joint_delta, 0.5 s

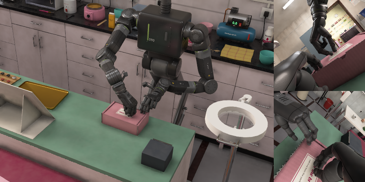R joints 63 3 -51 58 69 -80 -49, 538 42 881, 1 -10 -99, 1 99 -10, 2, tips 15 38 124, 23 54 125, 6 55 125, -10 40 66, -22 39 59. L joints 2 22 -42 116 -53 -51 68, 456 102 853, 70 0 -71, -71 0 -70, 47, tips 14 -16 124, 23 -78 126, 7 -79 125, -10 -40 66, -21 -39 60. Torso joints 306. Camera 1909 685 2005, -77 -34 -54, -43 90 5

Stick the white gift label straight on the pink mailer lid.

R466541500595495486540505t500500501i502507502m500502501r500500499l500500499 L501500500497505499498498t500500500i501501500m500504501r500500500l500500500
